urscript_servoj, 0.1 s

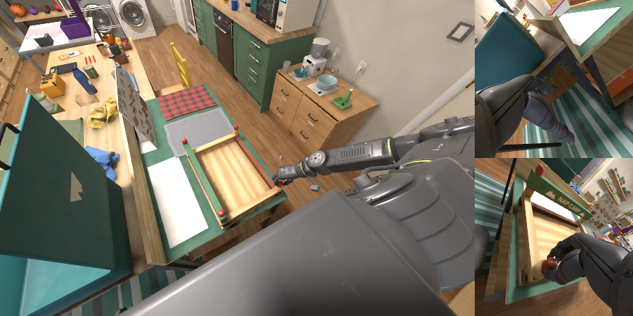R joints 15 84 -71 105 137 -11 -91, 308 -347 940, 2 2 -100, 62 78 3, 16, tips 12 24 104, 20 53 105, 4 52 105, -9 36 47, -18 35 43. L joints -64 54 -13 117 -49 -29 97, 140 319 885, 0 0 -100, -100 0 0, 81, tips 13 10 103, 18 -89 104, 3 -90 105, -11 -90 102, -24 -88 86. Torso joints 937. Base. Camera 113 -34 1602, 50 -26 -83, -47 -88 0
servoj([0.2541, 1.4597, -1.2330, 1.8345, 2.3966, -0.1899, -1.5817]) # right
rq_move(205) # right
set_thumb([0.012, 0.024, 0.104]) # right
set_index([0.020, 0.053, 0.105]) # right
set_middle([0.004, 0.052, 0.105]) # right
set_ring([-0.009, 0.036, 0.047]) # right
set_little([-0.018, 0.035, 0.043]) # right
servoj([-1.1097, 0.9406, -0.2347, 2.0361, -0.8629, -0.5120, 1.6996]) # left
rq_move(0) # left
set_thumb([0.013, 0.010, 0.103]) # left
set_index([0.018, -0.089, 0.104]) # left
set_middle([0.003, -0.090, 0.105]) # left
set_ring([-0.011, -0.090, 0.102]) # left
set_little([-0.024, -0.088, 0.086]) # left
set_torso([0.937])
set_base([0.000, 0.000, 0.0000])

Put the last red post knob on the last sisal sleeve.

rq_move(248) # right
set_thumb([0.012, 0.026, 0.104]) # right
set_middle([0.004, 0.052, 0.104]) # right
set_base([0.000, 0.000, -0.0002])
